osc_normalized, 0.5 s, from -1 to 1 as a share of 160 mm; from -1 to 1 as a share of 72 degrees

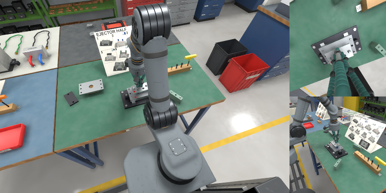R 533 9 103, 6 -2 -100, 34 -94 4, 12. Base. Camera 9 146 748, 54 -18 -82, -31 -95 0

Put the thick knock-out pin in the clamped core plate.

[0.000, 0.000, -0.002, 0.000, 0.000, 0.000, 0.57, 0.000, 0.000, 0.000]
